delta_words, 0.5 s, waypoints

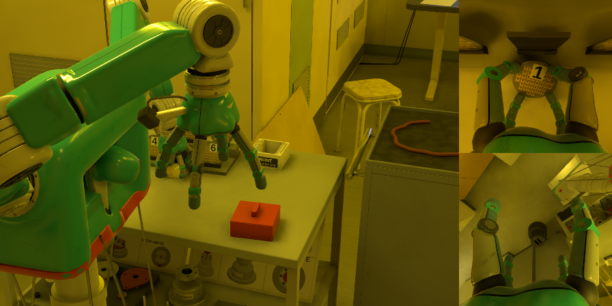R -32 422 830, 0 100 0, 25 0 97, 126, tips 0 -73 123, 72 0 123, 0 72 123, -72 0 123. L -170 878 1779, 6 98 18, 87 -14 47, 59, tips 0 35 123, 39 0 123, 0 -37 123, -36 0 123. Base. Camera 1777, 0 42 91, 100 1 0

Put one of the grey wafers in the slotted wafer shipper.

R right 0t500500500i500500500m500500500r500500500 L up 5 near 1 tipaway 0 close 15t500496499i497500500m500508499r508500498 B500500500
